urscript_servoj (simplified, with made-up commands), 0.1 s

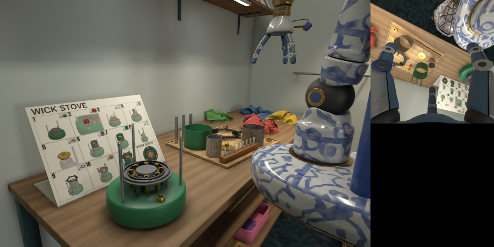R joints 22 -15 -12 109 -3 86 -123, 278 -168 411, 0 0 -100, 0 100 0, 142, tips 0 -82 147, 71 41 147, -71 41 147. Torso joints 574. Base. Camera -74 709 394, 66 -71 -25, -73 -68 1
servoj([0.3875, -0.2653, -0.2075, 1.9001, -0.0547, 1.5018, -2.1551])
rq_move(0)
set_thumb([0.000, -0.082, 0.147])
set_index([0.071, 0.041, 0.147])
set_middle([-0.071, 0.041, 0.147])
set_torso([0.574])
set_base([0.000, 0.000, 0.0000])

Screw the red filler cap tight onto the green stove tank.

servoj([0.3881, -0.2698, -0.2086, 1.9023, -0.0549, 1.5026, -2.1564])
set_base([0.023, -0.002, 0.0585])
